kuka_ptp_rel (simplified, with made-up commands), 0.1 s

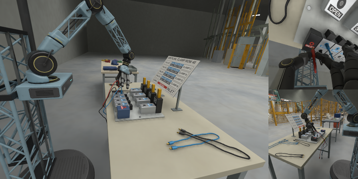R joints -28 37 -3 105 -2 63 94, 553 218 985, -35 -24 -91, 40 -91 8, 6, tips 0 -15 175, 30 98 176, 0 14 177, -30 101 174. Torso joints 553. Base. Camera 377 -852 1309, 27 91 -32, 96 -27 5

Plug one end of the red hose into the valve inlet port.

GRIP(0.0)
